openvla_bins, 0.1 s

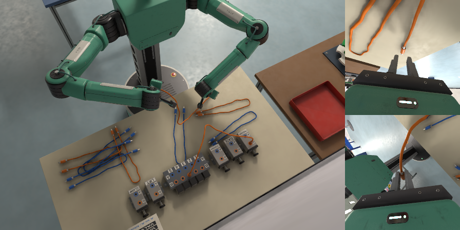R -74 -124 1218, 5 -30 95, -24 92 30, 13. L 226 -135 1530, 33 -3 94, -80 -55 26, 24. Base. Camera 1389, -1 -42 -91

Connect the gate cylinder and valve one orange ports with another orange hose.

128 128 128 128 128 128 1 128 128 128 128 128 128 57 128 128 128
